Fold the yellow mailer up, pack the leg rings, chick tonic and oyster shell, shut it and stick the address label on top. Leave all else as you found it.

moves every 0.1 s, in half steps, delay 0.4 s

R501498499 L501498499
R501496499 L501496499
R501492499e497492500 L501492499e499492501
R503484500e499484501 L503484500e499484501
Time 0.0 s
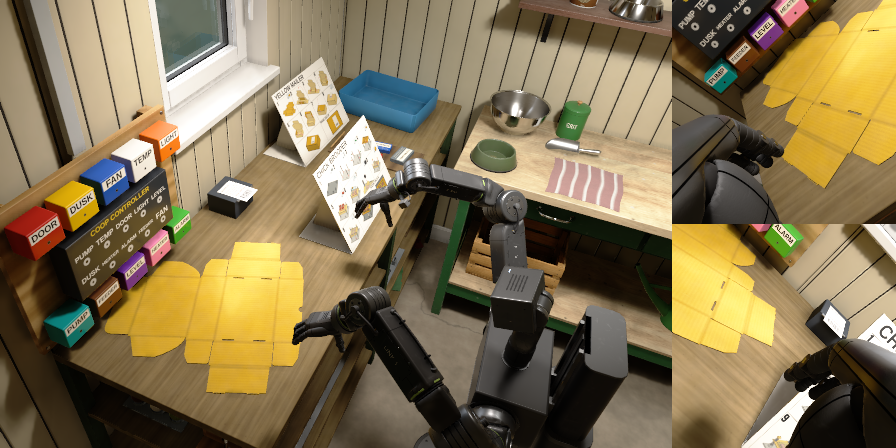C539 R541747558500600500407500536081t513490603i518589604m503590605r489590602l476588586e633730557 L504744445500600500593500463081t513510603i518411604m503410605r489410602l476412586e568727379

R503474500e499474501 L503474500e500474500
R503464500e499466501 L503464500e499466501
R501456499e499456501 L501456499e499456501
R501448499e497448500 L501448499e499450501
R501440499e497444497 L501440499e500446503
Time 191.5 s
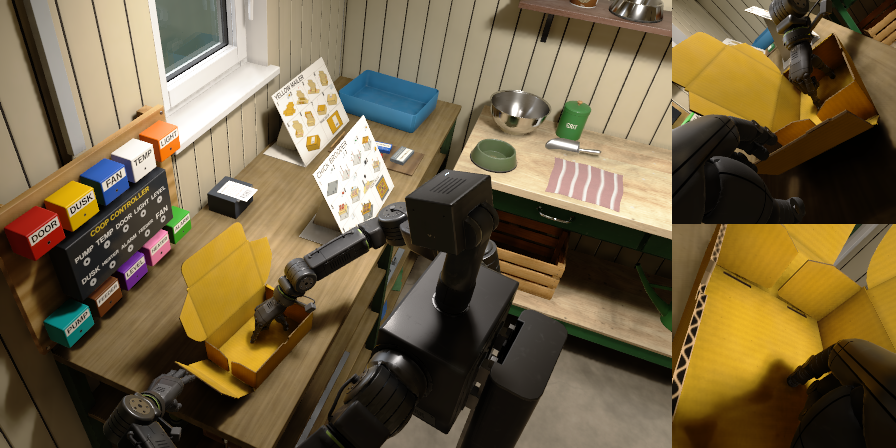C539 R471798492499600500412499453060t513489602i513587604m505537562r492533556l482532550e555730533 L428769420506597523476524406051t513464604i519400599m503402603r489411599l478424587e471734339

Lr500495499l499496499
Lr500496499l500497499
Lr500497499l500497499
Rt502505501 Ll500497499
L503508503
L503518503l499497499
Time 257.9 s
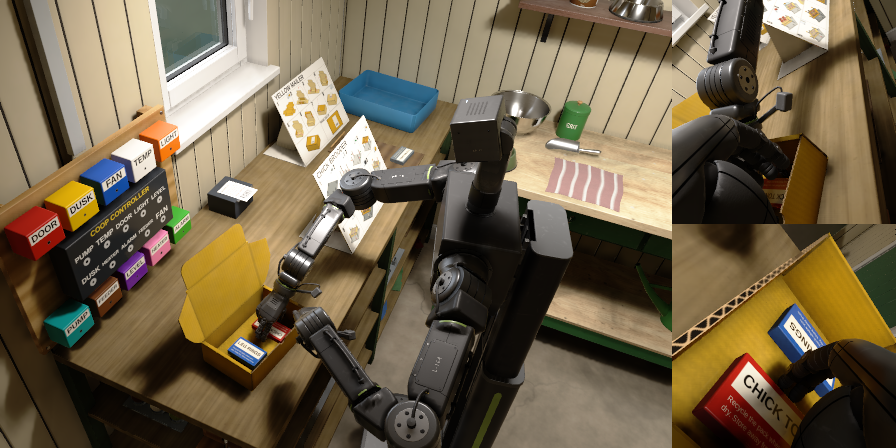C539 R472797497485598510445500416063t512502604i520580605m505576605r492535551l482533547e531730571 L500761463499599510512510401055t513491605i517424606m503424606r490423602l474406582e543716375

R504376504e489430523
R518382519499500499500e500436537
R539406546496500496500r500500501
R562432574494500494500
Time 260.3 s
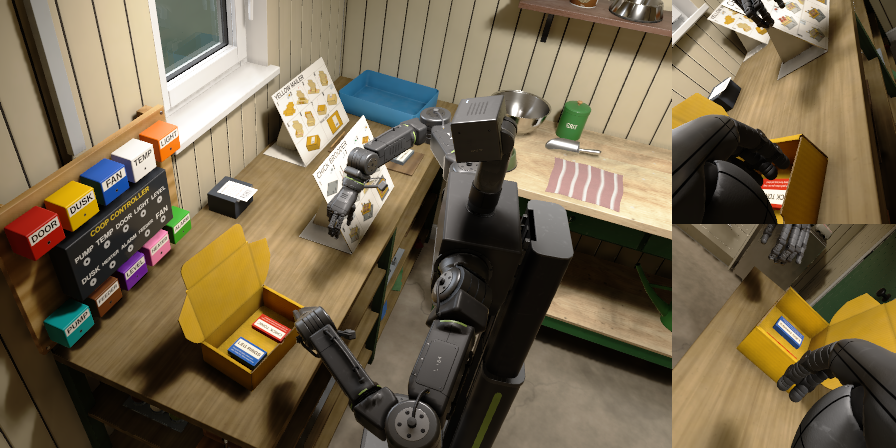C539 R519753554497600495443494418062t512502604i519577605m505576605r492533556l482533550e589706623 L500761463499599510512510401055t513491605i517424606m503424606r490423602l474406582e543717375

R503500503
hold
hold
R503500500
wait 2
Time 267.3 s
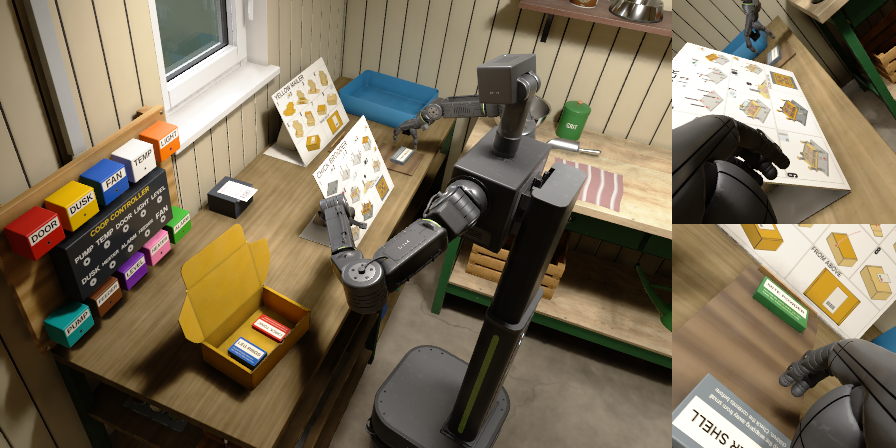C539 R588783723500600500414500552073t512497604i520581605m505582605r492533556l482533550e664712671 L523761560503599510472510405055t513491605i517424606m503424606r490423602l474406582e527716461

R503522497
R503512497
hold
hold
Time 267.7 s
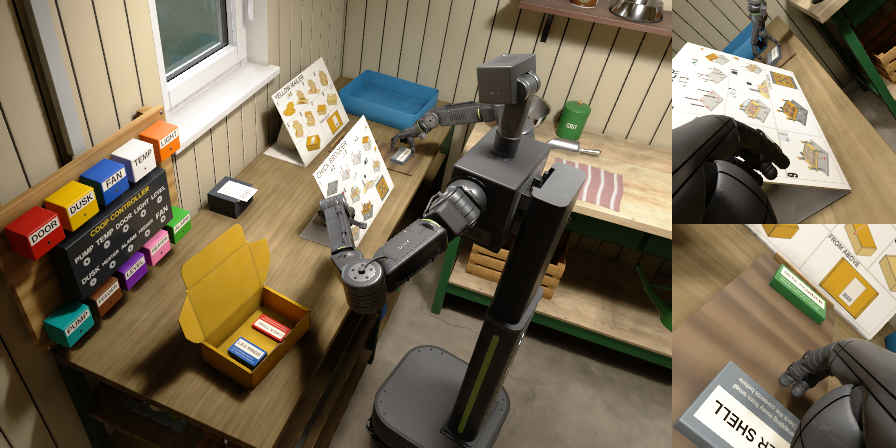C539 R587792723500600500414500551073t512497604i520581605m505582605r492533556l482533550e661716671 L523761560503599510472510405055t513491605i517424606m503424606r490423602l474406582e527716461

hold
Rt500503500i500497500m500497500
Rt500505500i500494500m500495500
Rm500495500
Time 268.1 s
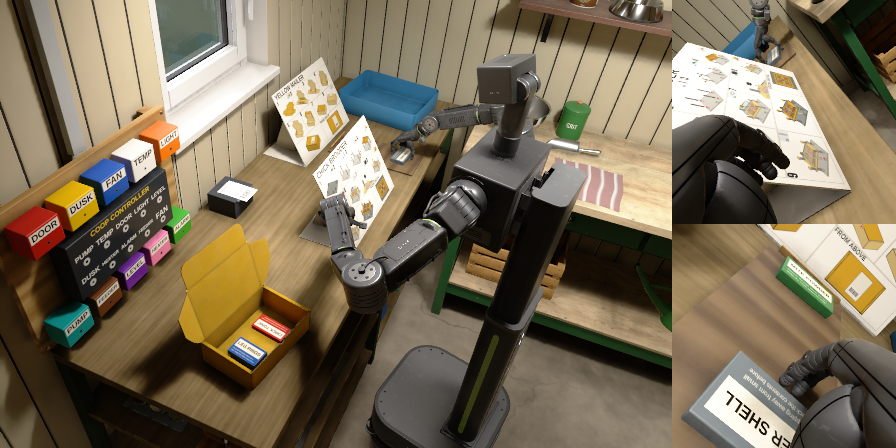C539 R587795722500600500414500551073t512497604i520581605m505582605r492533556l482533550e660717671 L523761560503599510472510405055t513491605i517424606m503424606r490423602l474406582e527716461

Rt500505500i500495500m500495500
Rt500505500i500494500m500495500
Rt500505500m500495500
Rt500504500i500495500m500495500
Rt500499500i500501500m500495500
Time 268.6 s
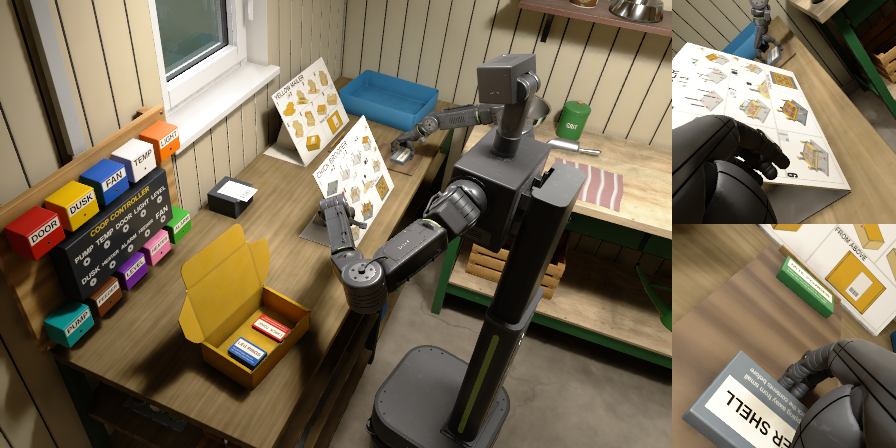C539 R587795722500600500414500551064t512501605i519576605m505578605r492533556l482533550e660717671 L523761560503599510472510405055t513491605i517424606m503424606r490423602l474406582e527716461

Rt500503500i500498500m500499500
Rt501510500i500496500m500498500r500501498l500500498
Rt501516499i500493500m500496499r500500497
Ri500493500m500494499l501500498
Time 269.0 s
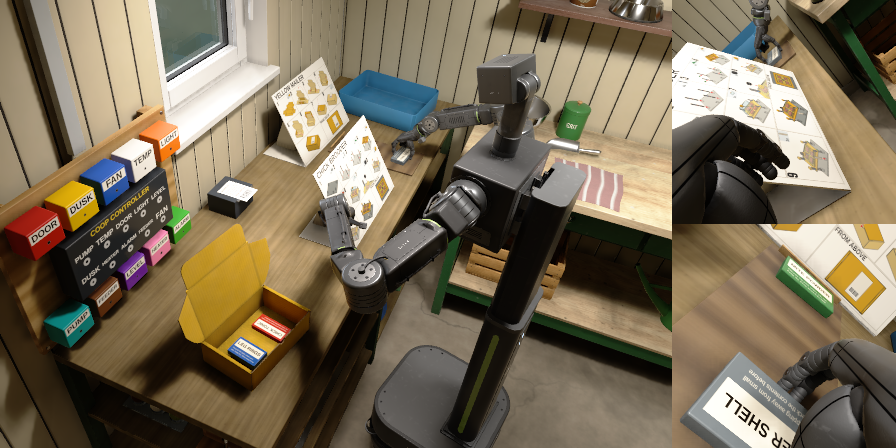C539 R587795722500600500414500551056t512504604i520572605m505572605r492533556l482533550e660717671 L523761560503599510472510405055t513491605i517424606m503424606r490423602l474406582e527716461

Rt500515499i500491500m500493499r500500498l501500498
R500488497m500492499r500500498
R500472497r500500498l500500498
R500446492500498500500r500500498l500500498
R499424482500494500500
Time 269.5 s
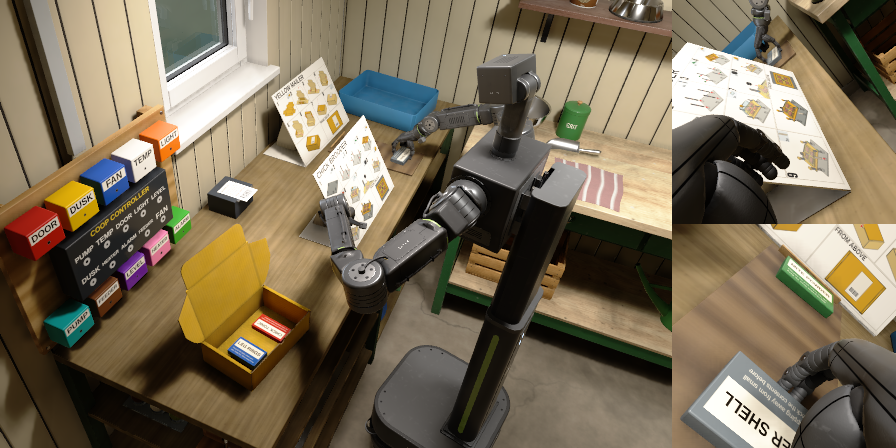C539 R587795722500600500414500551053t513506604i520572605m505572605r492533553l482533548e660717671 L523761560503599510472510405055t513491605i517424606m503424606r490423602l474406582e527716461

R497408460500486500500t501515499r500500498l500500498
R496406439501478501500
R496416414500468503500
R497432394500462503500i499492499r499501498l500501499
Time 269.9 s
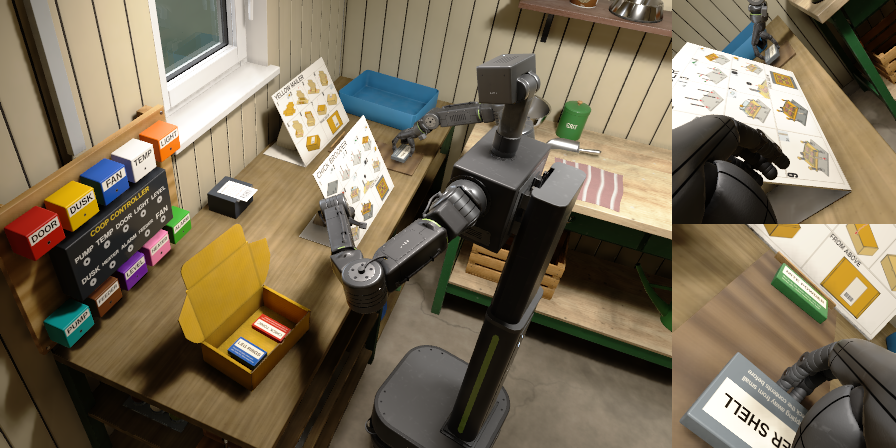C539 R587790722500600500414500551053t512506604i520571605m505572605r492534551l482533546e661716671 L523761560503599510472510405055t513491605i517424606m503424606r490423602l474406582e527716461

R497444380499456501500
R495450376499454501500
R492452373499454501500
R492454373497454503500
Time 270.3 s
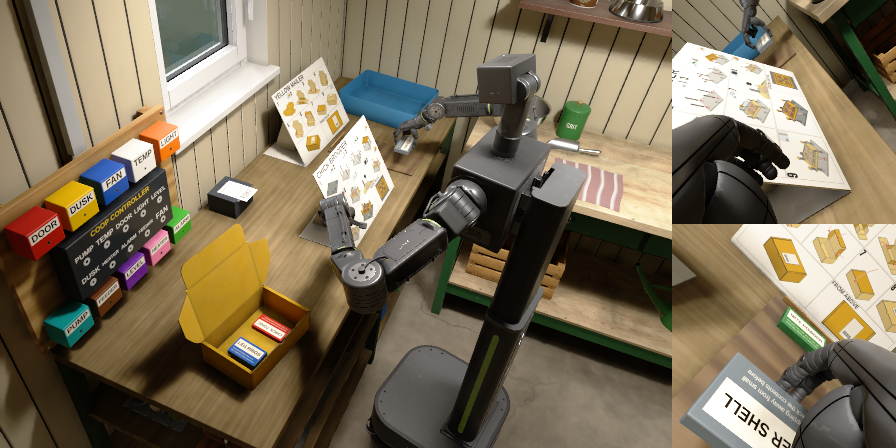C539 R586776712499600501408499539053t512506604i520571605m505572605r492533549l482533544e669710670 L523761560503599510472510405055t513491605i517424606m503424606r490423602l474406582e527716461

R490458373497454503500
R487460373497454503500
R483464371499454501500
R481466370499454501500
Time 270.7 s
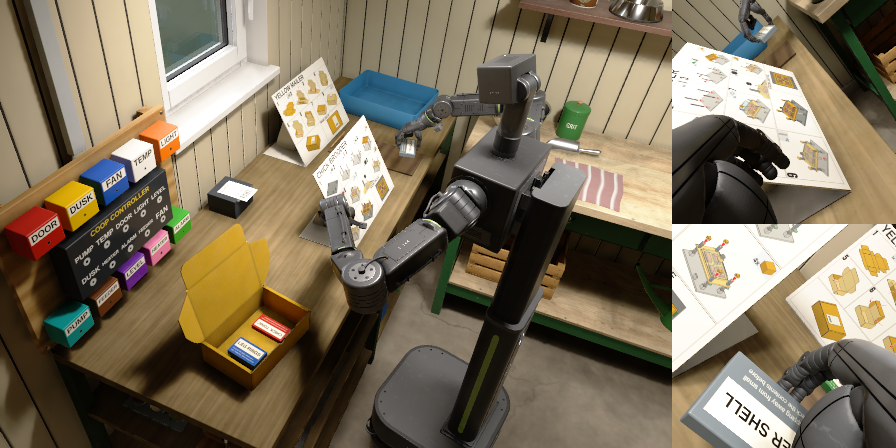C539 R585767692498600501401498514053t512506604i520571605m505572605r491534548l482534544e677707667 L523761560503599510472510405055t513491605i517424606m503424606r490423602l474406582e527716462

R480468371499454501500t502515499i499492500r500501499l500501499e477496511
R478468370497454503500e470496515
R477470371497454503500e459496518
R477472374499456501500
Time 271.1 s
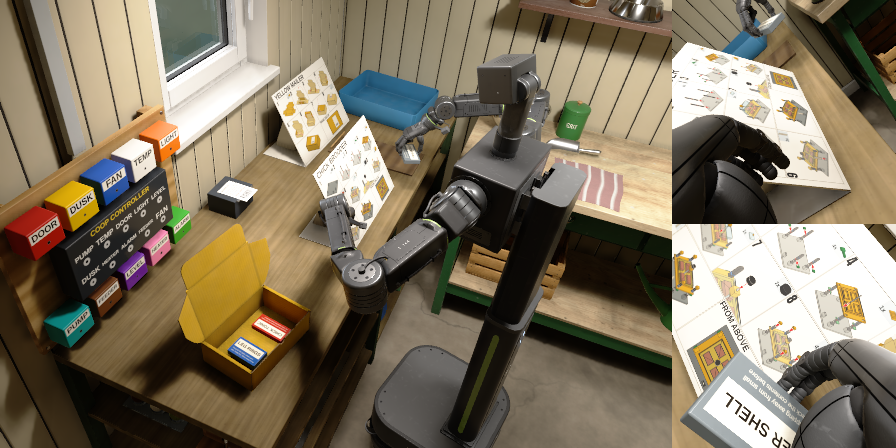C539 R582761671497600500401497488053t512506604i520571605m505572605r491534548l482534544e680706666 L523761560503599510472510405055t513491605i517424606m503424606r490423602l474406582e527717462

R481476392499462501500
R486480418499472501500
R493488450499482501500
hold
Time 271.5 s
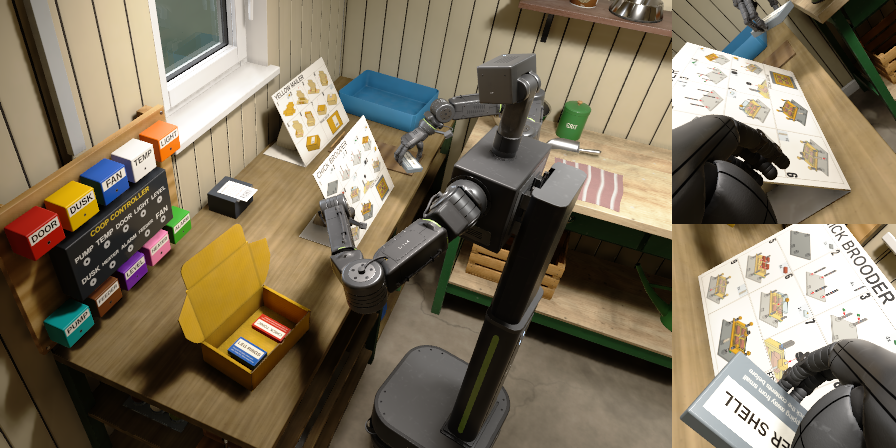C539 R579756649496600499407496463053t513506604i520571605m505571605r491535547l482535543e675705668 L523761560503599510472510405055t513491605i517424606m503424606r490423602l474406582e527716462

hold
hold
R501498499
hold
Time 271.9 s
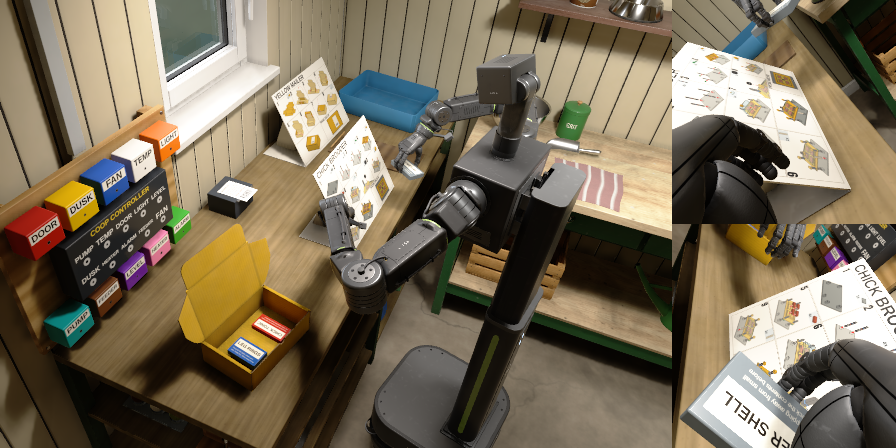C539 R576753636496600498414495449053t513506604i520571605m505571605r491535547l482535543e668706671 L523761560503599510472510405055t513491605i517424606m503424606r490423602l474406582e527717462

B500502500
Rt500515499m500493499r500501500 B499506500
B498513501
B497521501
B496529502
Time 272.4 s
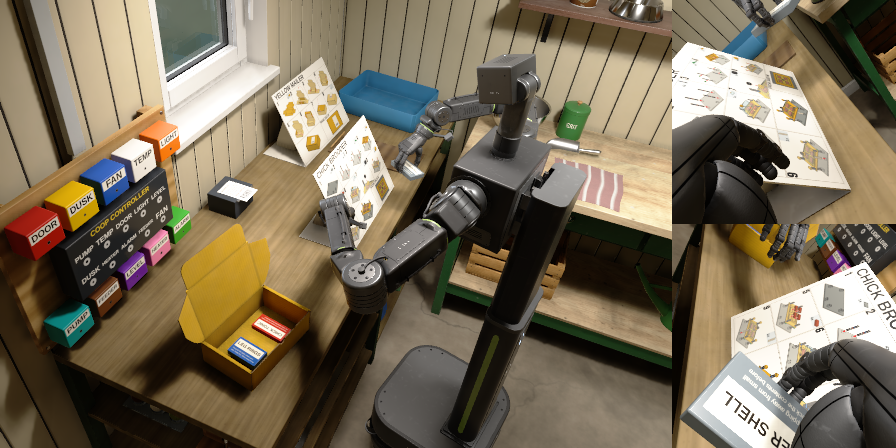C539 R576753636496600497415495448053t513506604i520571605m505571605r491535547l482535543e668706671 L523761560503599510472510405055t513491605i517424606m503424606r490423602l474406582e527717461

B495536502
B494542502
B493547502
B493552503
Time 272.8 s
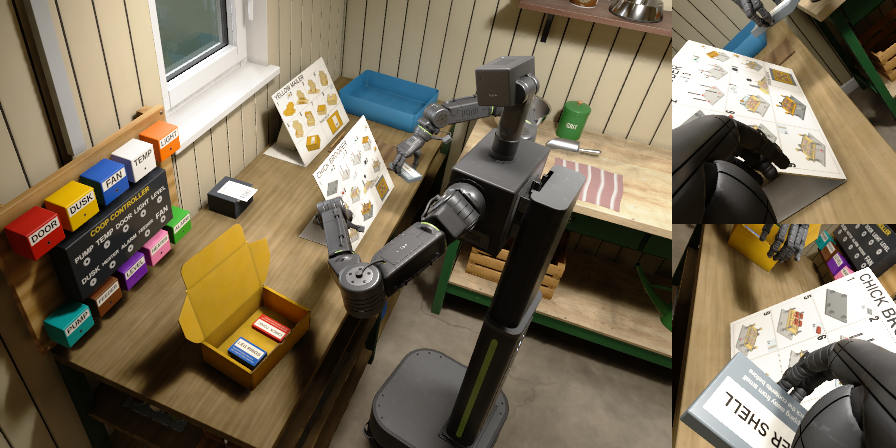C539 R573753631496600497415495448053t513506604i520571605m505571605r492536547l482535543e665706666 L520761555503599510472510405055t513491605i517424606m503424606r490423602l474406582e525716457

B492557504
B491562504
B490565503
B491568503
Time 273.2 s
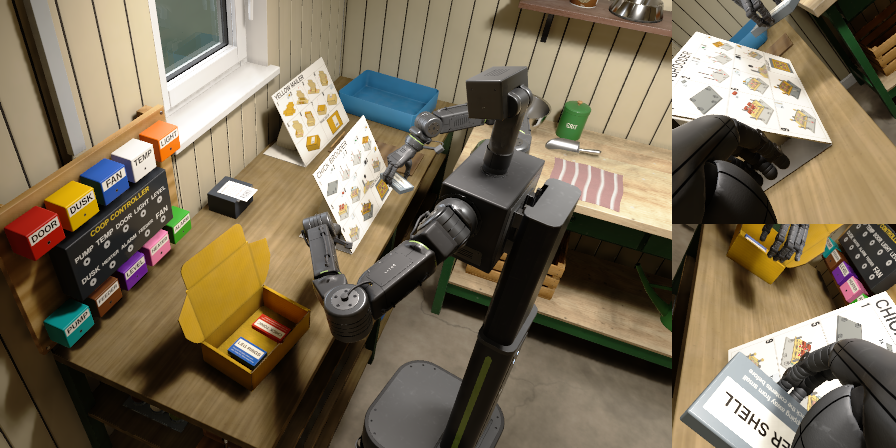C539 R564753614496600497415495447053t513506604i520571605m505571605r492536547l482535543e657706652 L511761538503599510473510404055t513491605i517424606m503424606r490423602l474406582e518716441

B490570504
B490571504
B490571504
Rt499515499 B490570504
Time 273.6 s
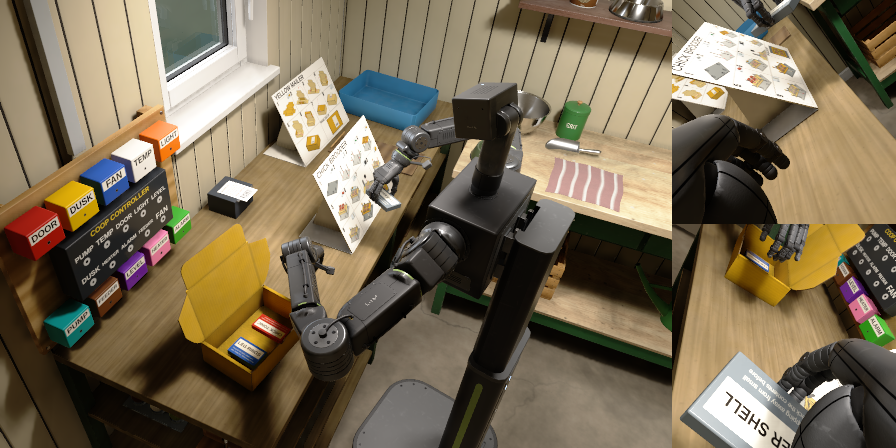C539 R551753590496600497416495446053t513506604i520571605m505571605r492536547l482535543e644706630 L499761513503599510474510404055t513491605i517424606m503424606r490423602l474406582e507716418

B490569504
B490567504
B491565504
B491561503
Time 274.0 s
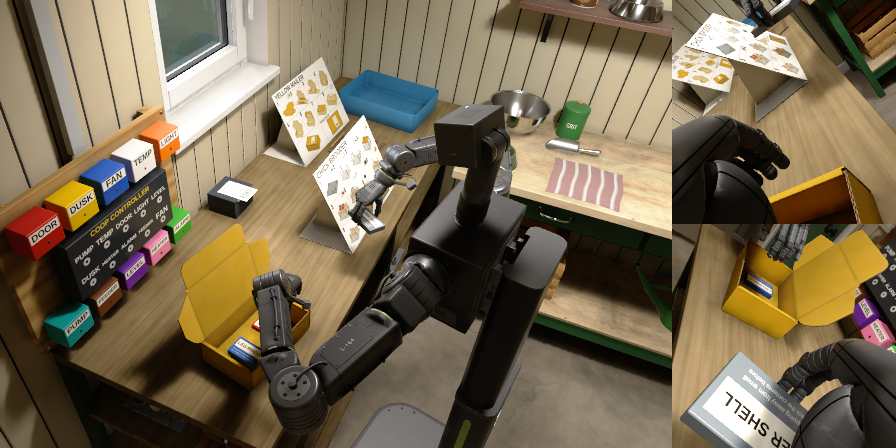C539 R536753563496600497416495445053t513506604i520571605m505571605r492536547l482535543e628706604 L485761485503599510475510404055t513491605i517424606m503424606r490423602l474406582e494717391

B492557503
B493552503
B494547503
B494541502
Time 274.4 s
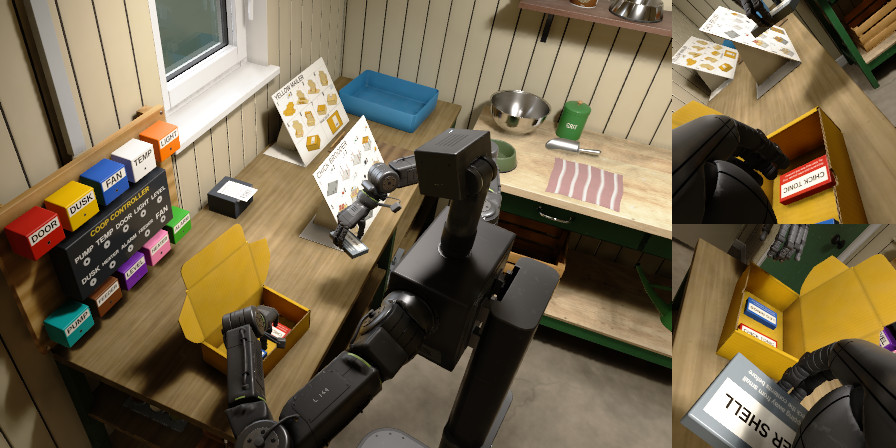C539 R522753537496600497417495444053t512506604i520571605m505572605r492536547l482535543e614706579 L472761459503599510476511404055t513491605i517424606m503424606r490423602l474406582e482716364

Rt502515499 B495535502
B496528501
B497520501
B498513501
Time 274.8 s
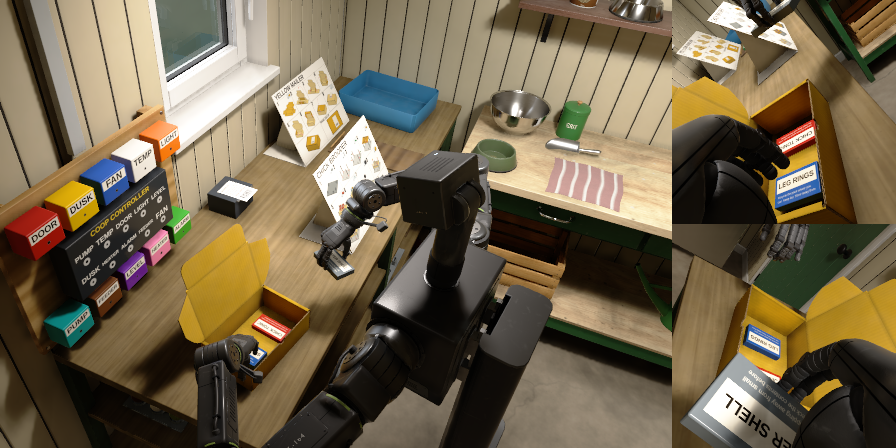C539 R512753517496600497417495444053t512506604i520571605m505572605r492536547l482535543e603706559 L463761439503599510477511403055t513491605i517424606m503424606r490423602l474406582e473717343

hold
hold
hold
Lt500501500i500499500 B500500500
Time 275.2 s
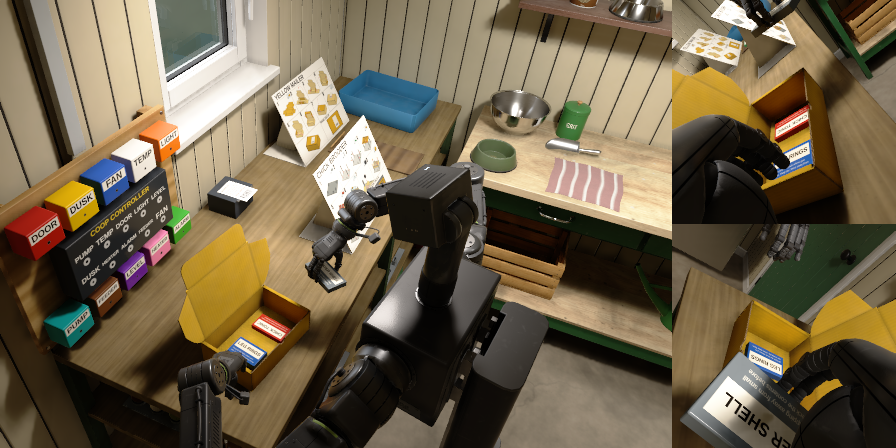C539 R507753507496600498418495443053t513506604i520571605m505571605r492536547l482535543e598706548 L458761428503599510477511403055t513491605i517424606m503424606r490423602l474406582e468717331

Lt500504500i501496500m500498500r500505499l500501501
Lt500511500i502492500m501494500r500521494l502515507
Lt500516499i502490499m502489500r501539476l506543505
Lt500515498m502489499r502537462l508558482
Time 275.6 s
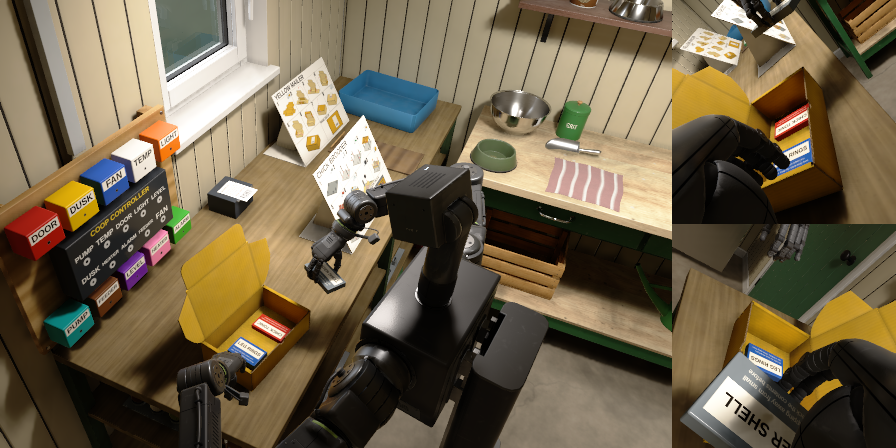C539 R507753507496600497418495443053t513506604i520571605m505571605r492536547l482535543e597706547 L458761428502599510477510403055t513491605i517424606m503424606r490423602l474406582e468717330

Li501495499r502521464l506544462
Lt500505499r501504478l502518467
Lr500500492l500501484
Lr500500495l501500495
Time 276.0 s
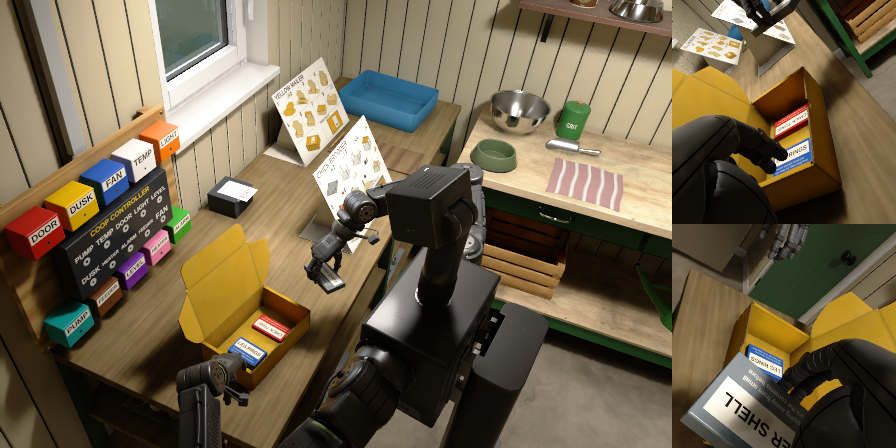C539 R507753507496600497418495443053t513506604i520571605m505571605r492536547l482535543e597706546 L458761428502599510477510403076t513503605i519415605m504416606r490455588l478436590e468716330

Ll501500496
Lr500500498l501500497
Lr500500499
Lt500496501i500501500m500502500
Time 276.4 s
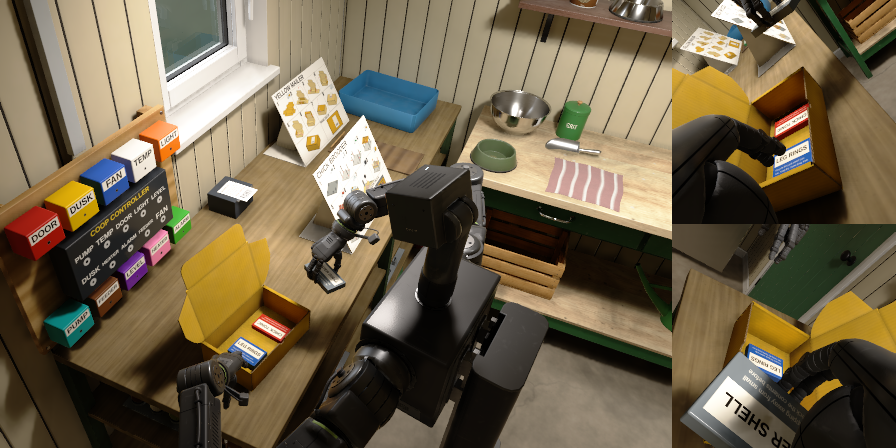C539 R507753507496600497418495443053t513506604i520571605m505571605r492536547l482535543e597706546 L458761428502599510477510403081t513511603i520411604m505411605r491466559l482467553e468717330

R489506494500496500500 L497492506500496497500t500488501i500506501m500508500
R470516490501490499500 L493482516499488496500t500484502i500511501m500513501
R441530483501482499500 L483466531496478490500t500486500i500514500m500513500
R414544475503474497500 L473452546494470486500t500488500i500512500m500512500
R396554471503468497500 L466442556494462483500t500489500i500511500m500512500
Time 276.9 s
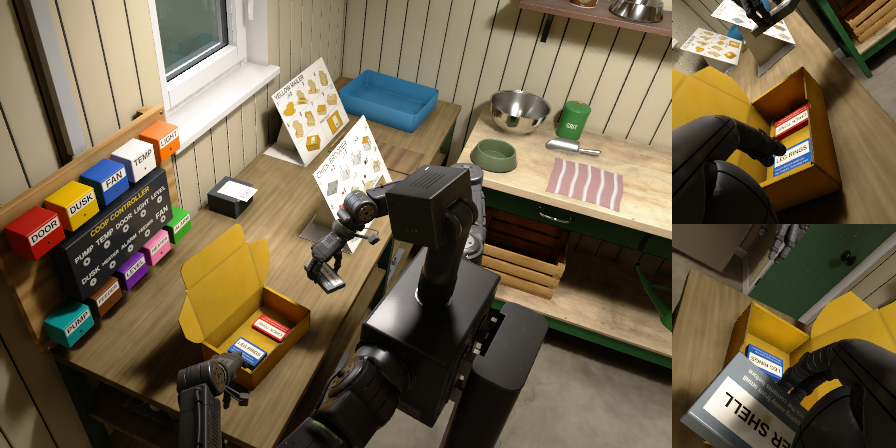C539 R507753507496600497418495443053t513506604i520571605m505571605r492536547l482535543e597706546 L458761428502599510477510403081t513509604i520412605m505412605r492466556l482467550e468717330

R389560467504466499500 L464438561494460480500t500487500i500512500m500512500
R387562465504466499500 L466436562494458480500t500488500i500512500m500512500
R393562465504466499500 L467434561494458480500t500500499i500506500m500505500
R413568471503472500500e386538464 L467434561493458482500t501490498i499505499m500506499r500500499l500500499e456496577
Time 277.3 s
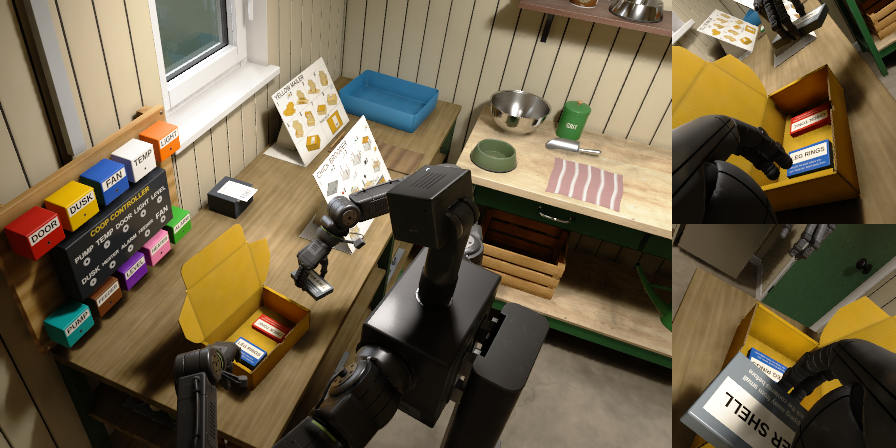C539 R496759504498600498424497435053t513506604i520571605m505571605r492536547l482535543e585708548 L455755433507599508490509401051t513491605i520428605m505428605r492466556l482467550e465720334

R438578480501480501500e420540467 L467436561493458482500t500499500i500503500m500503500r500499500l500501500e456474575
R468590490501490501500e454544473 L466436562493458482500t500498500i500504500m500503500r500499500l500500501e456456569
R487598496e475550477 L468436562494458483500t500494499i500504499m500504499l501500500e461446566
R499588499e487544482 L468434562494458483500t500502500i501500500m500500501r500501500l500499500e466438565
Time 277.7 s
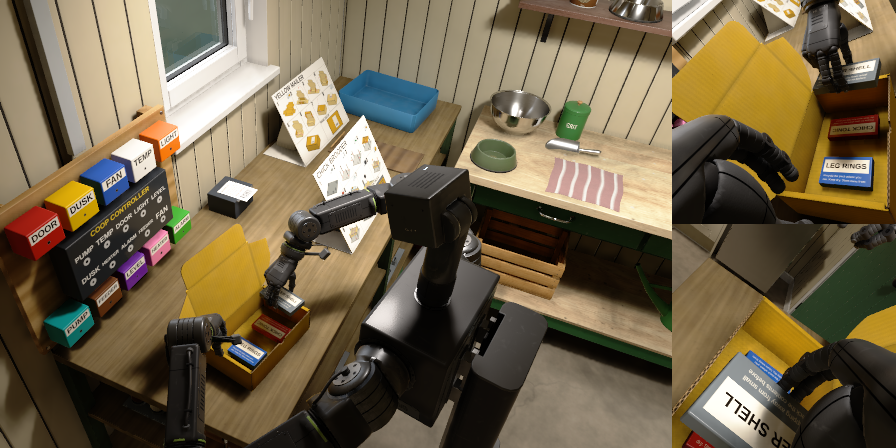C539 R477770499500600499439500421053t513506604i520571605m505571605r492536547l482535543e561715546 L448745444517598507515505401030t513482604i520439605m505440605r492466555l482467550e457725346

R503566500 L467436561496458482500t500495499i500503499m500503499r500501500l500500499e470432566
R504542499 L464436561494458480500t500503501i500498501m500499501l499500500e474426565
R503526500 L461440561494458480500t500496499i499501500m500503499l500501500e480428565
R503514500e496506496 L457446565493458482500t500503501i500499501m500499501e484426572
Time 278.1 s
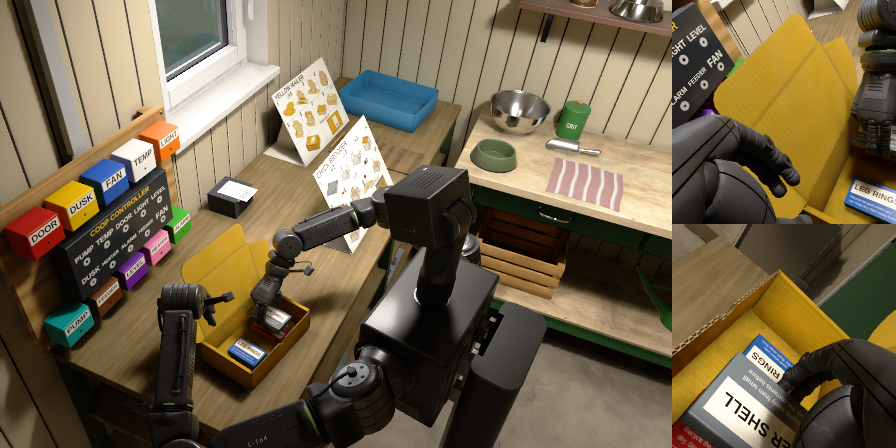C539 R471785497501600500445500417053t513506604i520571605m505571605r492536547l482535543e550722541 L442734455527596508539497408019t513476604i520444605m505444604r492466555l483467550e450719358

Re497504497 L450456569494458483500m500499500l501500500e490428578
L439470577494458483500e495428589
L427482583494458483500e502436596
L430492577496464484500e506446598
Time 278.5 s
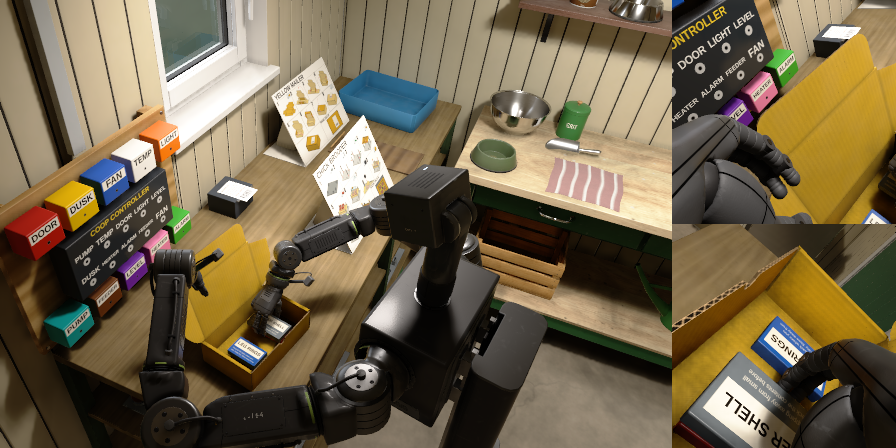C539 R471793497500600500444500417053t513506604i520571605m505571605r492536547l482535543e549727539 L436724465536593512559488420018t513475604i519444605m505445605r492467555l482467550e445707369

L442498563496470487500e509462586
L462500541499480493500e508478559
Le505488531
hold
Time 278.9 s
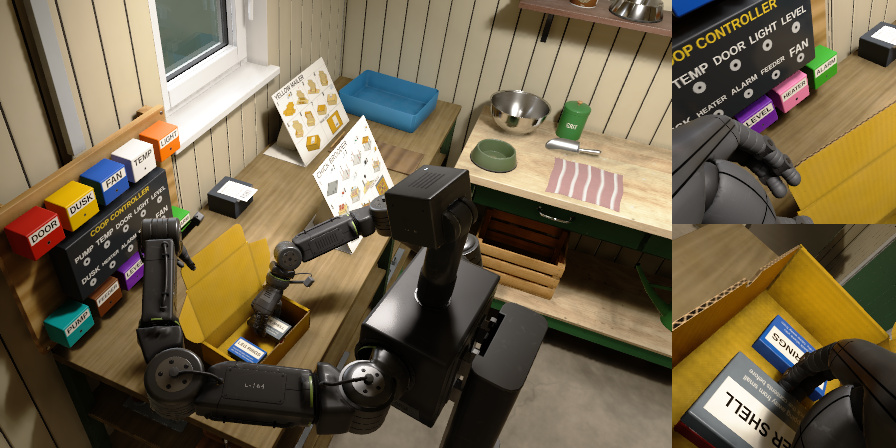C539 R471793497500600500444500417053t513506604i520571605m505571605r492536547l482535543e549727539 L426718479542589518575477437022t513478605i520444606m505444605r492467555l482467550e444695383

hold
hold
hold
hold
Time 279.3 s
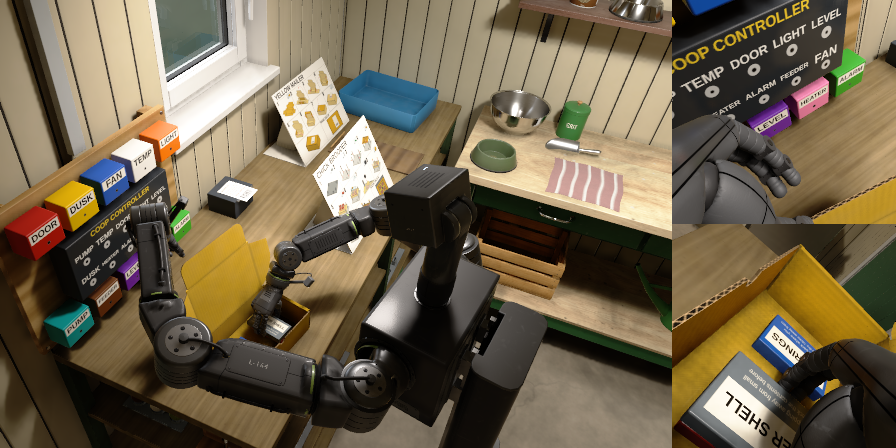C539 R471793497500600500444500417053t513506604i520571605m505571605r492536547l482535543e549727539 L419718486544587521580473446022t513478605i520444606m505444605r492467555l482467550e446689394

hold
hold
L501498499
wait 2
Rt500513499i500493499m500494499
Rt500506500i500497500m500497500
Rt500499500i500501500m500501500
hold
Rt500499500i500502500m500502500
Rt500498500i500502500m500502500
Rt500496500i500504500m500504500
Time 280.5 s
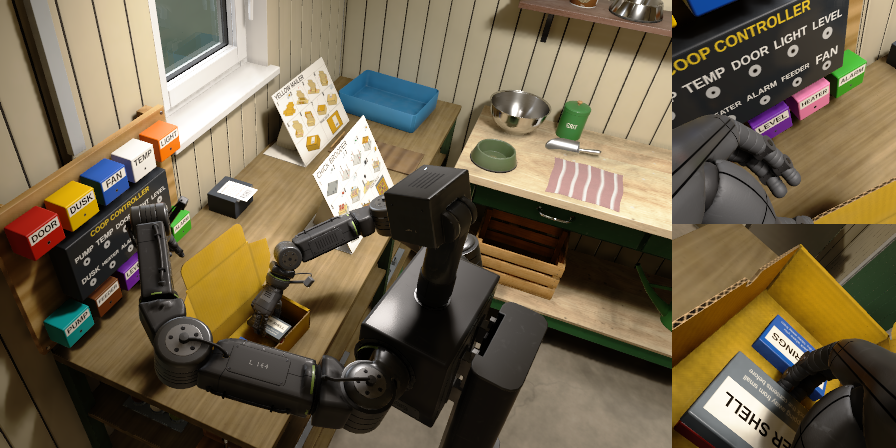C539 R471793497500600500444500417055t513505604i520572605m505572605r492536547l482535543e549727539 L419718486544587522580473446022t513478605i520444606m505444605r492467555l482467550e446689394

Rt500493500i500507500m500507500r500500503l500499503
Rr500499503
Rt500497500r500498506l501498505
Rr500499503l500500503
R501496499r500500503
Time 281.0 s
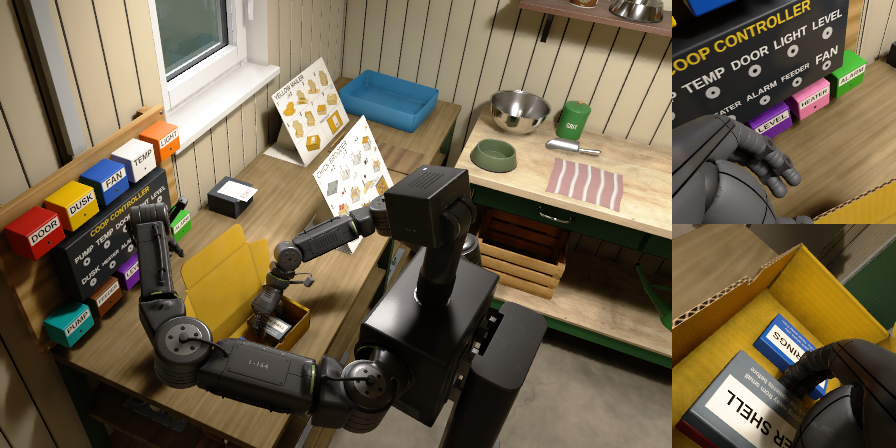C539 R471793497500600500444500417062t513502604i520576605m505576605r492536547l482535543e549727539 L419718486544587522580473446022t513478605i520444606m505444605r492467555l482467550e446689394

R501490499r500500502l500500501
R501478499l500500501
R501468499r500500502
R501470499l500500501
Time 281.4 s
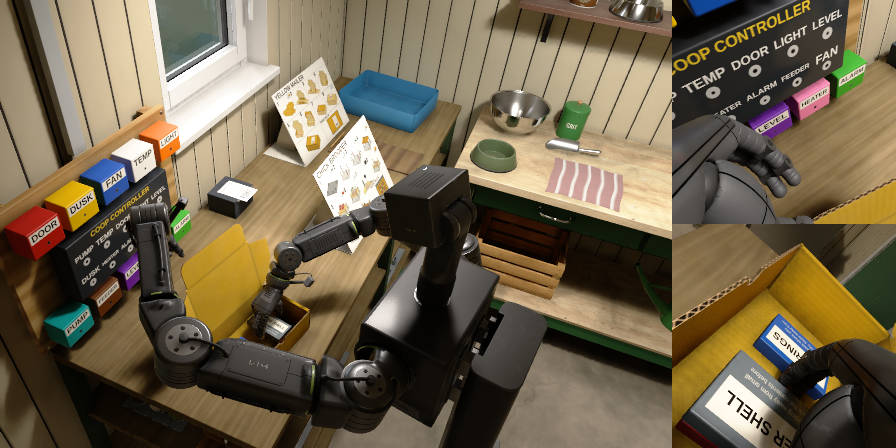C539 R471793497500600500444500417071t512497604i520581605m506581605r492534552l482534548e549727539 L419718486544587522580473446022t513478605i520444606m505444605r492467555l482467550e446689394

Rr500500501
hold
hold
R503492497t500502500i500498500m500499500l501499501
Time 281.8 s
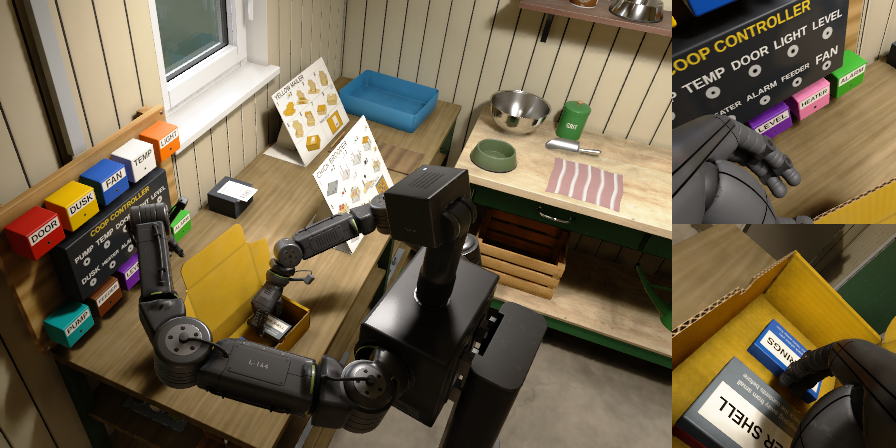C539 R471790497500600500444500417071t512497604i520581605m506581605r492534555l481534549e550726539 L419718486544587522580473446022t513478605i520444606m505444605r492467555l482467550e446689394

R503482497t500507500i500493500m500493500
R503466497t500512500i500488500m500488500
R501452499t500512500i500488500m500488500
R503438500t500512500i500488500m500488500
R504432501t500511500i500490500m500489500e504466510
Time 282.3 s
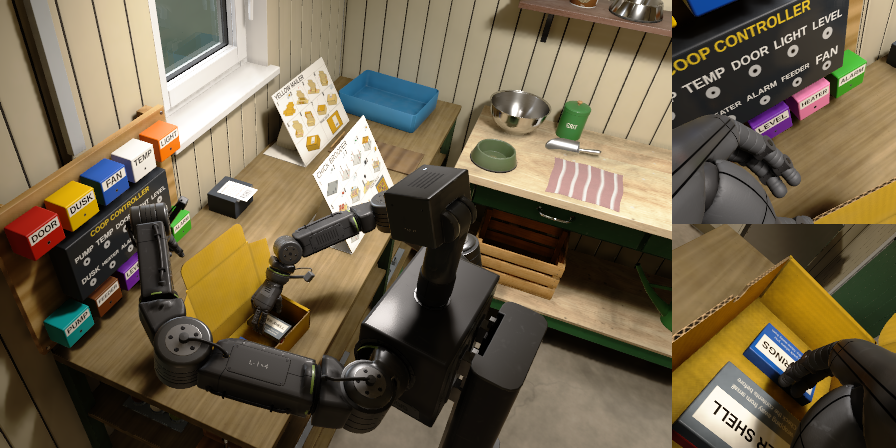C539 R471788497500600500444500417071t513498604i520580605m506581605r492534555l482533549e550725540 L419718486544587522580473446022t513478605i520444606m505444605r492467555l482467550e446689394

R511436506i500495500m500495500e508466511
R520448511t500503500i500496500m500496500
R532468521t500499500i500499500m500499500
R544484530t500503499i500497499m500496499l500500499
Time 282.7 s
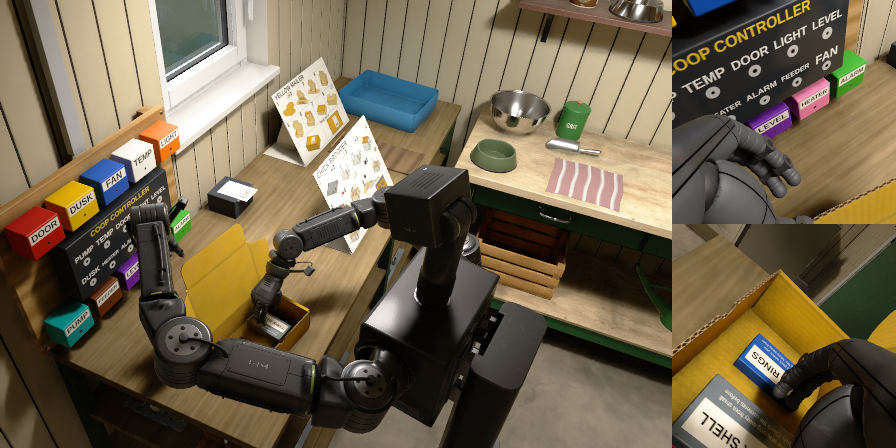C539 R471781497500600500444500417044t513511605i520567605m505567605r492534555l482533550e551722541 L419718486544587522580473446022t513478605i520444606m505444605r492467555l482467550e446689394

R553498537t500502500i500499500m500499500l501500500
R558506541t500504500i500498500m500498500l500500499
R555514539t501507499i500496500m500497499r500500498l500500499
R546518533t500499500i500501500m500501500r500499500l500500501
